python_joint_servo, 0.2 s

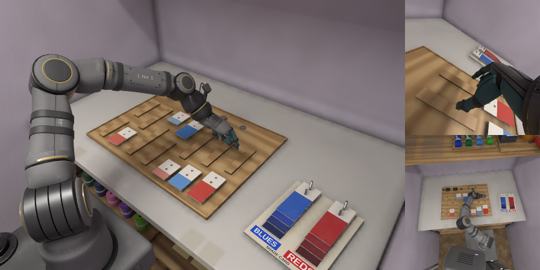R joints -59 52 -66 99 8 46 101, 534 -30 80, 28 -3 -96, -5 -100 1, 44, tips 13 1 105, 13 78 106, 5 37 62. Torso joints 514. Base. Camera -24 -442 651, 58 53 -62, 65 -76 -4
arm.servo_j([-1.036, 0.909, -1.150, 1.728, 0.147, 0.802, 1.769])
arm.gripper.move(0.044)
arm.move_thumb(0.013, 0.001, 0.105)
arm.move_index(0.013, 0.078, 0.106)
arm.move_middle(0.005, 0.037, 0.062)
torso.move(0.514)
base.move(0.000, 0.000, 0.000)

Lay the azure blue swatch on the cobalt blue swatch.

arm.servo_j([-1.093, 0.981, -1.106, 1.541, 0.166, 0.996, 1.865])
